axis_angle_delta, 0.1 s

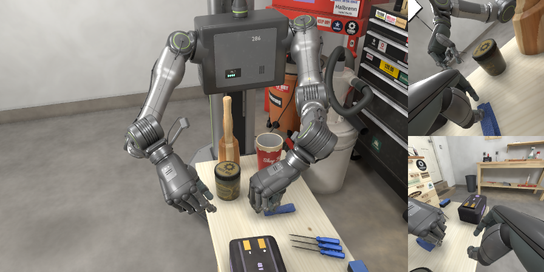R 790 -273 92, 0 57 -82, 100 0 0, 14, tips 18 33 148, 18 79 149, 7 51 88, -12 48 79, -25 47 71. L 781 -118 25, 7 -4 -100, 4 100 -4, 11, tips 18 -35 148, 19 -75 149, 8 -52 88, -12 -48 79, -25 -46 70. Camera 1426 -353 714, -83 10 -55, 16 98 -6

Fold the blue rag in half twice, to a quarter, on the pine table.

right position: 0.0 0.0 0.0; gripper: 1.5; thumb: 0.0 0.1 0.0; index: -0.1 -0.1 0.0; middle: 0.0 0.0 0.0; ring: 0.0 0.0 0.0; little: -0.1 0.0 -0.1
left position: 0.1 0.4 1.6; rotation: -0.77 0.52 0.37 0.9; gripper: 1.2; thumb: 0.0 0.1 0.0; index: -0.1 -0.2 0.0; middle: 0.0 0.0 0.0; ring: 0.0 0.0 0.0; little: 0.0 0.0 -0.1
